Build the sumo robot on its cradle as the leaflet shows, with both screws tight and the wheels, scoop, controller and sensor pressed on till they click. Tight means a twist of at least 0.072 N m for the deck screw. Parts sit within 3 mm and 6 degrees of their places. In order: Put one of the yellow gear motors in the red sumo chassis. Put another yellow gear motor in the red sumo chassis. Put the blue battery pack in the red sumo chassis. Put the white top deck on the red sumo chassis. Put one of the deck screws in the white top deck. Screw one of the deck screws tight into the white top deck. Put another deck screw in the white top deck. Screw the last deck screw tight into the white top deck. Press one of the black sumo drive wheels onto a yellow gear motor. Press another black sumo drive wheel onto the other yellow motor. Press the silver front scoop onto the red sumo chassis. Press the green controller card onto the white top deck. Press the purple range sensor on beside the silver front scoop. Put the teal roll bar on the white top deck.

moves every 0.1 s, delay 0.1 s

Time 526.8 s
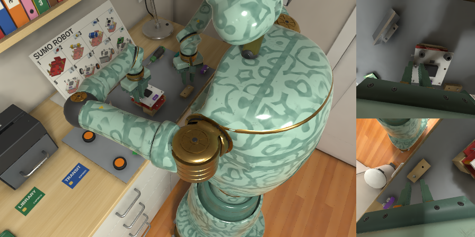C554 R515712454501600498409500459024e558621501 L466706426500600500552500585016e444637359

R503502496502494501500 L501500500499449501500
L501500500499449501500
L500499499500449501500
L501499499500448500500
L501500500500449500500
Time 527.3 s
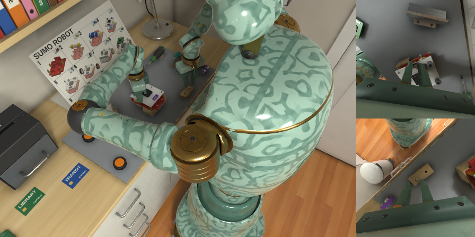C554 R516713452500600500413500451024e557623501 L466706426500600500458500591016e445643357

L500500500499449501500e503517499
L501500500499449501500
L501500500500460500500
R500499500 L501499500500481500500
hold
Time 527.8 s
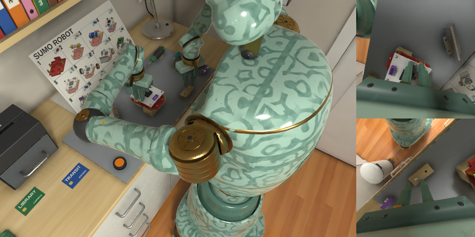C554 R516713453500600500413500451024e557623501 L466706426500600500404500529016e446652357

hold
hold
L500500499500501500484
hold
hold
hold
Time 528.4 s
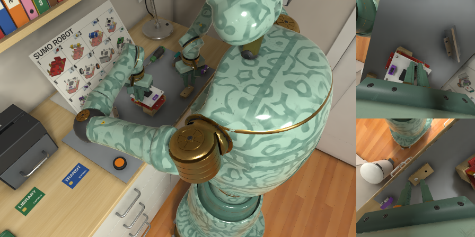C554 R516713453500600500413500452024e557623501 L466706426500600500404500529008e446652357

L500499500500511500500
L500499500501532500500
L500500500501547500500
L500500500500551500500
L500500500500551500500
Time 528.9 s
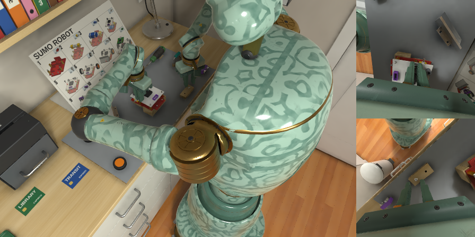C554 R516713453500600500413500451024e557623501 L466706426500600500424500565008e445648357

L500500500500551500500
L500500500501551500500
L500500500501552499500
L500500500500551499500
L500500500500552500500
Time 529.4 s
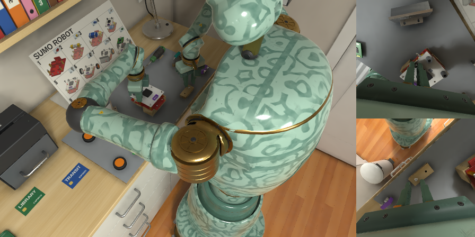C554 R516713453500600500413500451024e557623501 L466706426500600500511500599008e444641358

L500500500501552500500
L500500500501551500500
L500500500501551500500
L500500500500551499500
L500500500500552499500
